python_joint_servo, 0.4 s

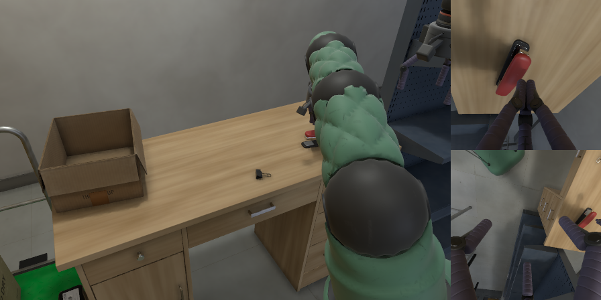R joints -33 23 21 79 -18 69 41, 492 51 379, 0 0 -100, 0 100 0, 102. L joints 10 70 3 42 -25 48 1, 781 297 103, 26 4 -97, -1 100 4, 2. Torso joints 255. Camera -299 257 697, 77 27 -57, 33 -94 0
right.servo_j([-0.568, 0.406, 0.365, 1.377, -0.317, 1.203, 0.712])
right.gripper.move(0.102)
left.servo_j([0.177, 1.217, 0.054, 0.737, -0.438, 0.839, 0.024])
left.gripper.move(0.002)
torso.move(0.255)

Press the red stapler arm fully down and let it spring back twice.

right.servo_j([-0.567, 0.410, 0.365, 1.374, -0.317, 1.203, 0.712])
left.servo_j([0.181, 1.230, 0.056, 0.730, -0.441, 0.829, 0.025])
left.gripper.move(0.000)
